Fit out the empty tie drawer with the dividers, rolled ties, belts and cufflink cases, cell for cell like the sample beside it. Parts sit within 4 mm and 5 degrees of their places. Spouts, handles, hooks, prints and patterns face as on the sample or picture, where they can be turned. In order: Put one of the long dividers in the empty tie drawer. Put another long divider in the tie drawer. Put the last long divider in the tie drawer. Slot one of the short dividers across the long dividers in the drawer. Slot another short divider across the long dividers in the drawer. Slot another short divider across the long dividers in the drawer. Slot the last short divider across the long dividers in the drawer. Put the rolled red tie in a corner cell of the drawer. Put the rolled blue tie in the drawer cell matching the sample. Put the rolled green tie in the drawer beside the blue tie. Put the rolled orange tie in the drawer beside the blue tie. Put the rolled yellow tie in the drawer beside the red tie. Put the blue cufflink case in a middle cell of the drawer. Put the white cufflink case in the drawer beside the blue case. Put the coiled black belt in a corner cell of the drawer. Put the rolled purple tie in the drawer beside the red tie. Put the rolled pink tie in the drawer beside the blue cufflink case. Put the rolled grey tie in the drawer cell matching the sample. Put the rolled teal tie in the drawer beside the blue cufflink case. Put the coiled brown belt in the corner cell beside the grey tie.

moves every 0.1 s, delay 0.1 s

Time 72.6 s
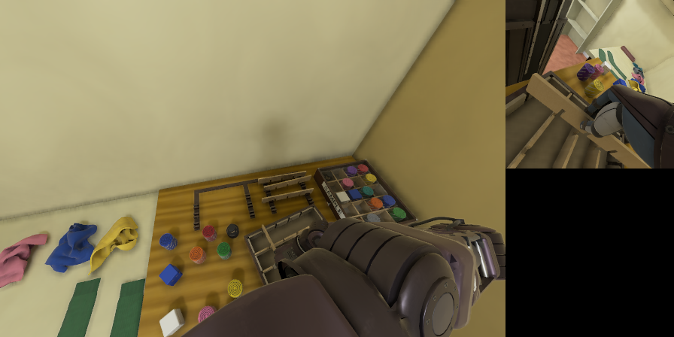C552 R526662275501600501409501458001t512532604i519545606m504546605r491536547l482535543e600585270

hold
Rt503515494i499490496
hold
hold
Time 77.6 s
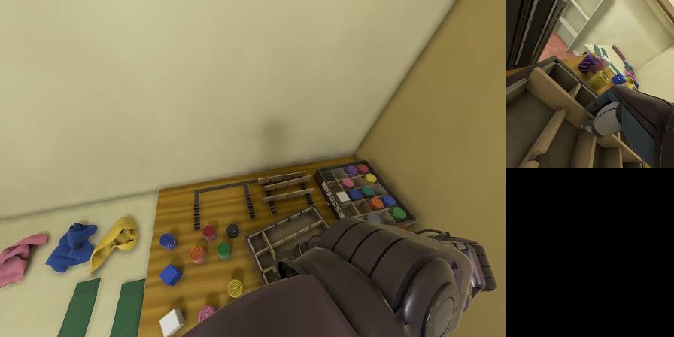C552 R526676274491600501407492465000t512532604i520544606m506545605r491536547l482535543e597592266

R499512500
R499509500
R499506500
hold
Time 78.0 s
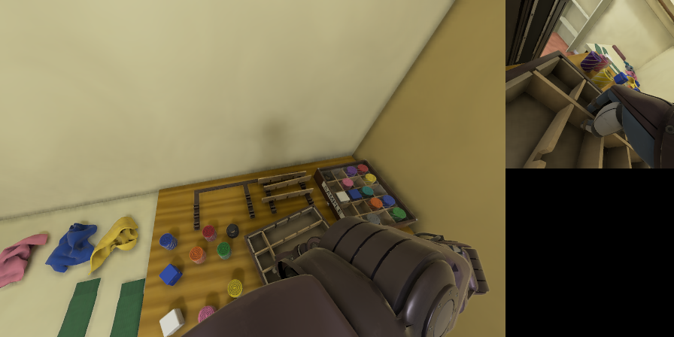C552 R526680275490599501407491465000t512532604i520543606m506545605r491536547l482535543e595594266

hold
Rt503519492i497489495m499491495
R499505500t500499500i500499500m500499500
Rt500498500i500502500m500502500
R499503500t500497500i500505500m500504500
R499496501500500499500t500494500i500510500m500508500r500500501l500500501e503495499
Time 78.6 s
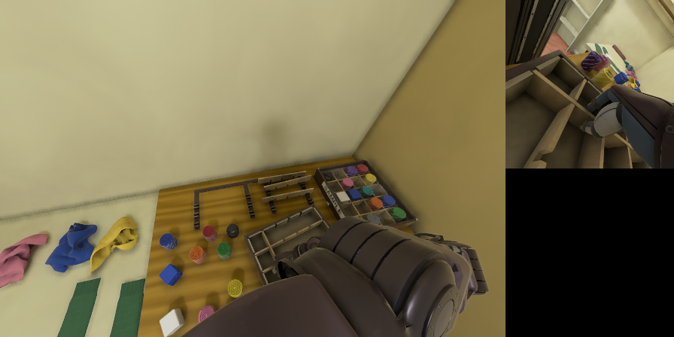C552 R526680274490600501407491465003t512530605i521545606m506546605r491536547l482535543e595595265

R499487501500500497500t501494500i499509499r501497503l500500503
R498477502499502495500t501497500i499505499m499503500r500499505l501498504
R498471507499504493500t501498500i499503500m499503500r500499503l500499503
R500475517499510494500t500499500r500500502l501498503
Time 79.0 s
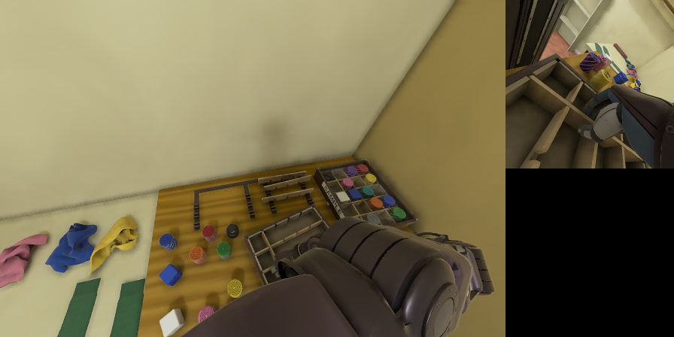C552 R526676275494600501406495466017t512524604i520554605m506553605r492534550l482534546e596592266

R503483528499517496500r500500502
R505492542499526498500l501499502
R506499552500532499500r500500502e500503489
R507502560500537500500r500500502l500500501e495513482
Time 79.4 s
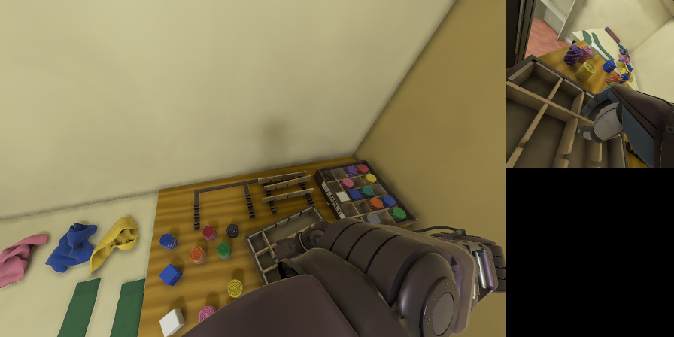C552 R527668284500600500401500486020t513523604i520555606m505556605r492534553l482532549e599588266

R508503563501539500500
R509503565501540500500r500500501
R509504565501540499500
R508503565500540500500
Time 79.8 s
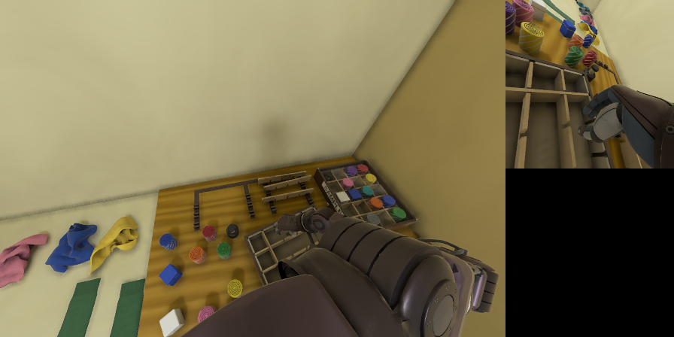C552 R531668308500600500407500536020t513523604i520555606m505556605r492534555l482532550e594596260

R508503564500539500500
R508503564501539500500
R507504562501538499500
R506503553500533499500
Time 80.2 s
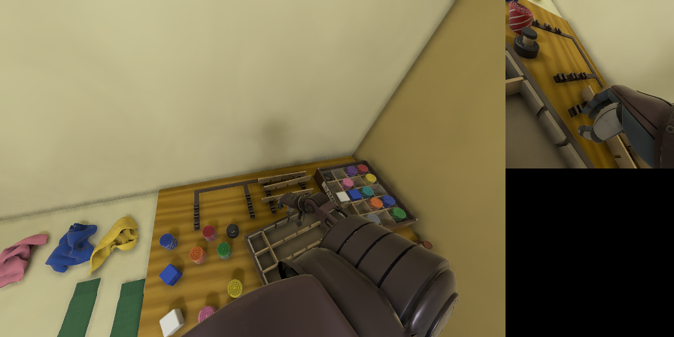C552 R535668333499600500438500578020t513523604i520555606m505556605r492534555l482532550e581610259

R504503545500528499500
R503502532501520499500
R501502522501514499500
R500501511
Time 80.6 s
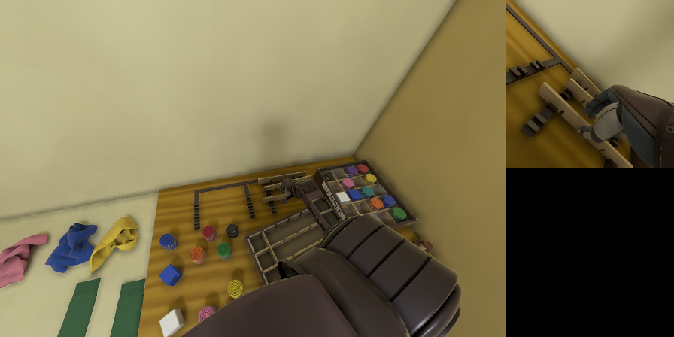C552 R537669351500600500472500596020t513523604i520555606m505556605r492534555l482532550e567619266

hold
hold
R499501500500500500500
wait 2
R499507499
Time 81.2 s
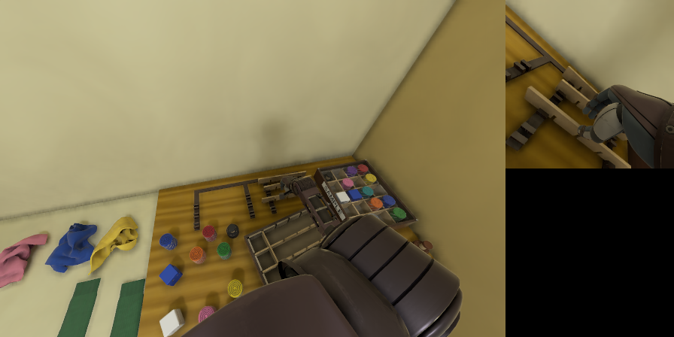C552 R537669354500600500478500598020t513523604i520555606m505556605r492534555l482532550e564620268

R499513499
R499520499
R499522500t500505500i500494500m500495500
R499520500
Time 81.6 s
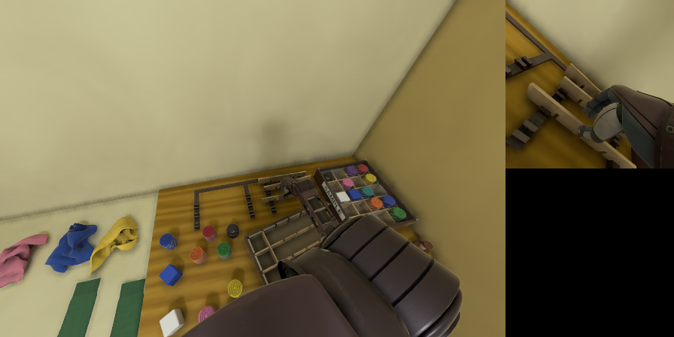C552 R537673354500600500478500598020t513523604i520555606m505556605r492534555l482532550e563621268

R499514500t500505500i500494500m500495500
R499507499t500505500i500494500m500495500
R499503499t500504500i500494500m500495500
Rt500505500i500493499m500495500
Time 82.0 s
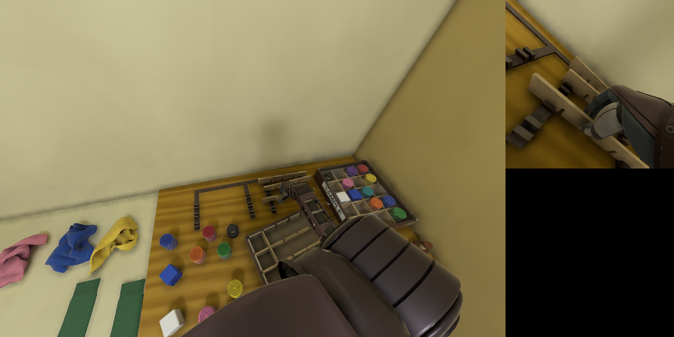C552 R537679354500600500478500598007t513529605i520548606m505550605r492534555l482532550e561622268

Rt500500499i500498499m500495500
Rt500503499i499497499m500499499
Rt501509497i498495498m500498498
Rt501516495i498492497m500496497r500500498l500500498
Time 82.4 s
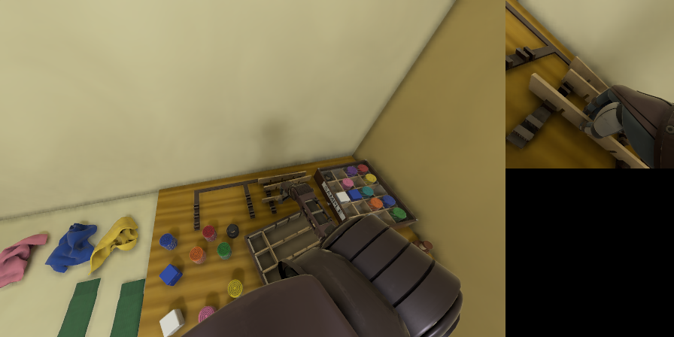C552 R537679354500600500478500598004t513529605i520545606m505545606r492534555l482532550e561622268

Rt502517494i498491497m500494497l501500498
Rr500500497
Rl501501498
R500501499i497490496r500500498
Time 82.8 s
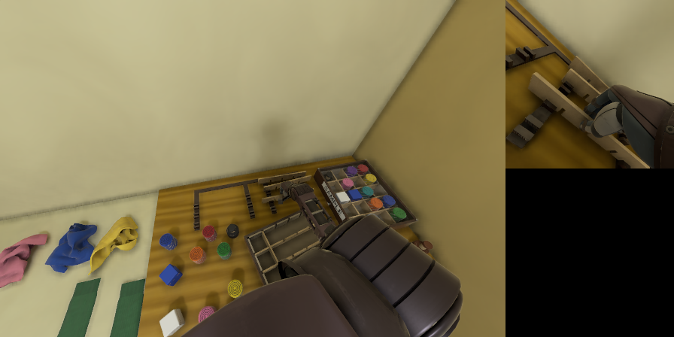C552 R537679354500600500478500598001t513532604i521545606m506546605r492533553l483533548e561622268

Rr500500498l500500498
hold
Rr500500498l500500498
hold
R500497500
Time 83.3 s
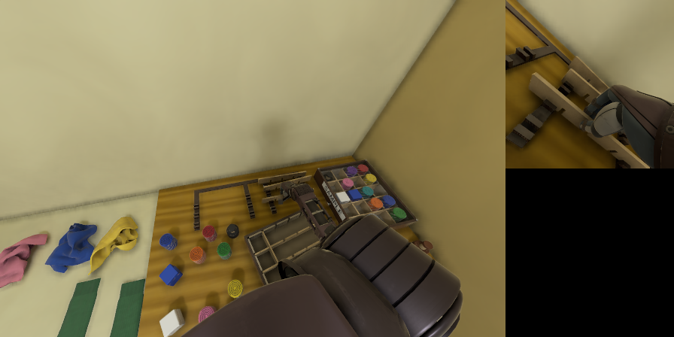C552 R538679354500600500478500598001t513532604i520545606m506546605r492533550l482533545e561622268

R499491500r500501498l500501499
R499480500
R499469499
R500463496500498500500
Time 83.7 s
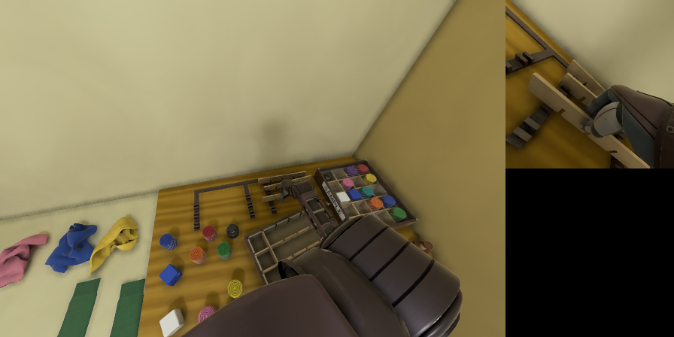C552 R537674354500600500478500598001t513532604i520545606m506546605r492534548l482534544e562621268

R500466492500495500500
R500476485500490500500i498491496r499501499l500501499
R500487477500484500500e525487489
R500495469500479500500
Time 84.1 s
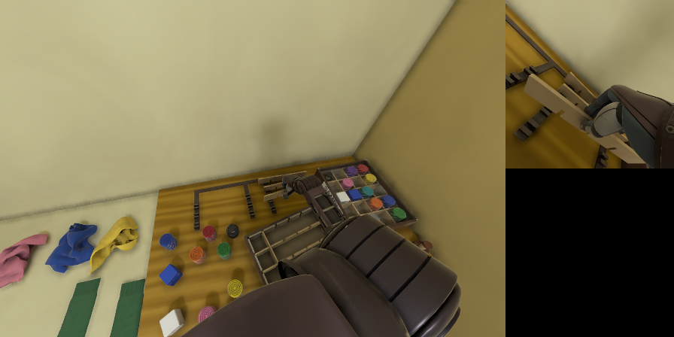C552 R538662350500600500469500595001t512532604i520544606m506546605r492535547l482535543e569618266

R501499464500475500500
R501501461499472500500
R501502459499471500500
R501502459500470500500
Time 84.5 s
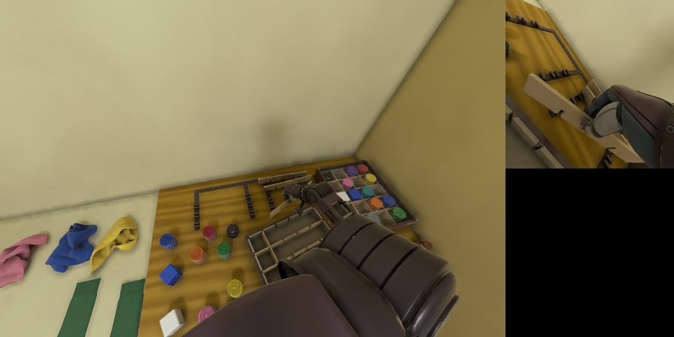C552 R538661336500600500439500579001t512532604i520544606m506546605r491535547l482535543e581610260

R501502459500470500500
R501502459500471500500i498492497m499493496r500501500e527466500
R501501459499471500500e523468501
R501501459499470500500
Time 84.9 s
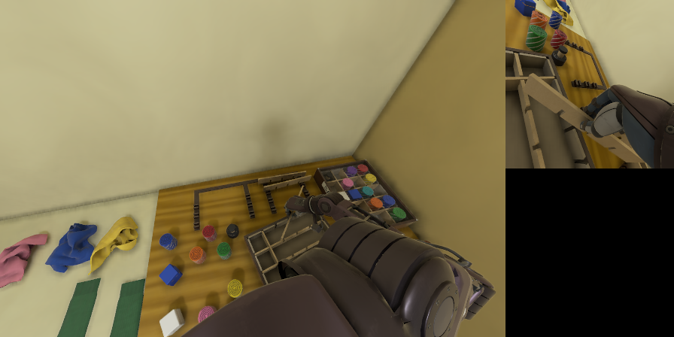C552 R539661319501600501413500549001t512532604i520545606m506546605r491536547l482535543e593597258

R501502459499470500500
R500502458500470500500
R500502459500471500500
R500502459500471500500
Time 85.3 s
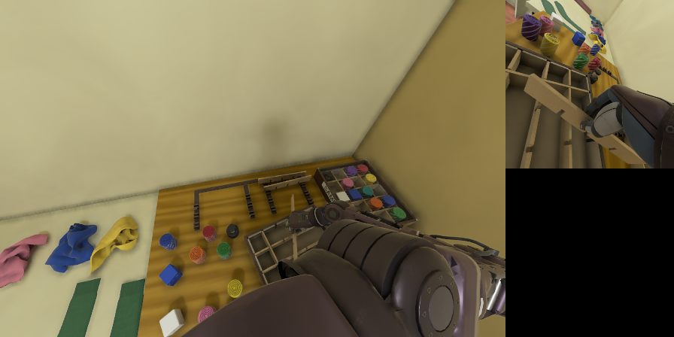C552 R540661303500600501401500510001t512532604i520545606m506546605r491536547l482535543e600587259

R501502460499471500500
R501501463499473500500
R500501468500476500500
R499501475500482500500
